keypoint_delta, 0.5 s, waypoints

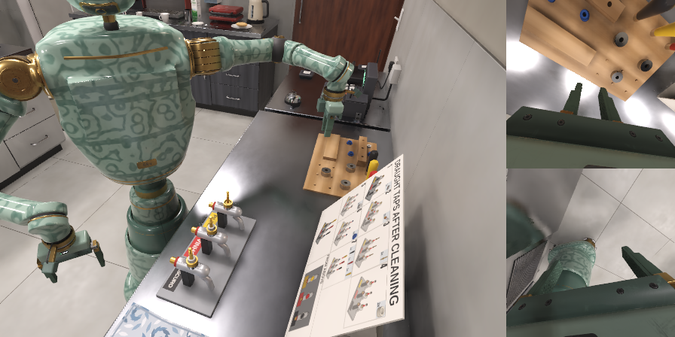R -470 738 476, 0 100 0, -90 0 -43, 110. L 269 520 895, 0 100 -1, 2 -1 -100, 31. Base. Camera 1561, 1 61 79, 100 -2 0

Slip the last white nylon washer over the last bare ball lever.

R500500500 L506510506501501501501500501 B500500500
